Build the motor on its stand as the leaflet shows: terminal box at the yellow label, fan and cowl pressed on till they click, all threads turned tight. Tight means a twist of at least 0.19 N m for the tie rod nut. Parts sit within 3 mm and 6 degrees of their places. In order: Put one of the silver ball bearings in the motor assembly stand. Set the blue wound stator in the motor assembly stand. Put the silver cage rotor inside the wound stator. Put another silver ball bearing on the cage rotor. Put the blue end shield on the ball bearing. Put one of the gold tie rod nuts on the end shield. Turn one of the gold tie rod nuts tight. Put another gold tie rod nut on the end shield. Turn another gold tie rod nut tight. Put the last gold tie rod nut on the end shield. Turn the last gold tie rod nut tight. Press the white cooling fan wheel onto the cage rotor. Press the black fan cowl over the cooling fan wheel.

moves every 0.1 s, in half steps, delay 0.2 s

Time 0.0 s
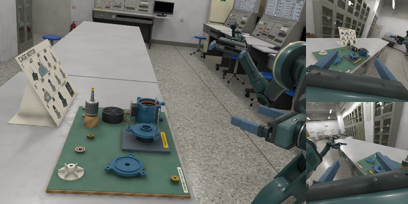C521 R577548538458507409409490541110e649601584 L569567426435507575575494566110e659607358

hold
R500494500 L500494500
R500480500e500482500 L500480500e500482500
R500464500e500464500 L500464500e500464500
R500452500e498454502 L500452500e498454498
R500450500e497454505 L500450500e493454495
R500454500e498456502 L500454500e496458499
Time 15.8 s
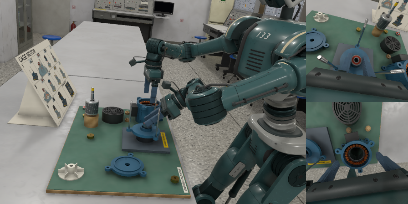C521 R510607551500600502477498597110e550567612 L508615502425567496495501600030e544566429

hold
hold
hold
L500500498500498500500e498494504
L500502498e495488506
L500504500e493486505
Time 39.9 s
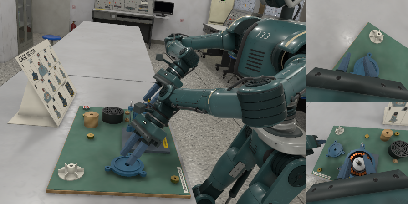C521 R507594500440574470454498589036e532556592 L496616437449582472454502589038e562547391

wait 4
R500502500
hold
hold
hold
R500476500500500500516
R498454502
R489442511500502500500
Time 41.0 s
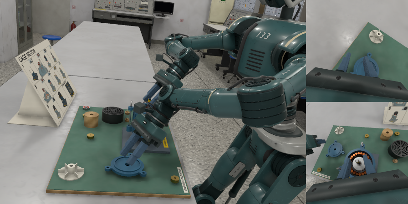C521 R507595500440574470454498589036e533556592 L496616437449582472454502589038e562547391

R476444522500504500500
R454458540500506500500e511468537
R436478558500510498500e520476548
R428500568500514498500e524486548
R423514571500516498500e524500540
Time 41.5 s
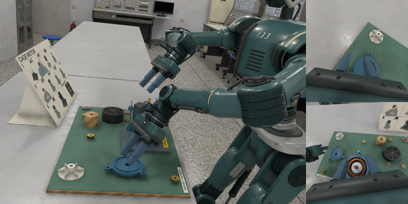C521 R500581507439574472457498590052e534547599 L496616437449582472454502589038e562547391

R425524572502516498500e521506530
R425532572502516498500e520510526
R427536570500518498500e516506522
R427538570500518498500
R430540568500516498500
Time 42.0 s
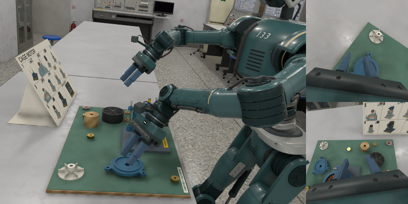C521 R481586524438576481469498595052e539548606 L496616437449582472454502589038e562547391

R430542568500516498500
R430544566500516500500
R432546566500516500500
R434550564500516498500
R434554562500516498500
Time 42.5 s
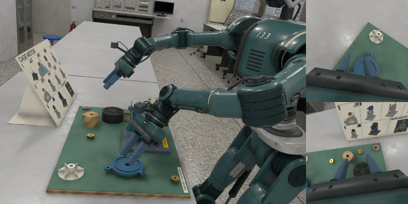C521 R459598544437577492486499599052e541552608 L496616437449582472454502589038e562547391

R436560558500514498500
R443564553500512498500
R454564542502508500500
R469560527502504500500
R483546512500502500500
